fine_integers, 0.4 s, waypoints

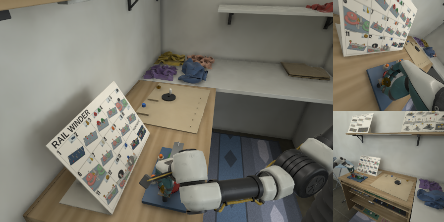R 595 -256 79, 1 0 -100, 20 -98 0, 20, tips 20 28 124, 23 64 126, 5 63 125, -10 43 56, -21 42 51. Base. Camera 684 162 642, -18 -82 -54, -98 21 0
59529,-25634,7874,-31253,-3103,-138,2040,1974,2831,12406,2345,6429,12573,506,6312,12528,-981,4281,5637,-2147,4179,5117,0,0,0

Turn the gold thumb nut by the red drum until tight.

59622,-25575,7820,-31361,459,-24,0,2195,5838,11262,2028,4314,11770,567,4773,11781,-1073,4256,5563,-2190,4167,5198,-14,-14,-1
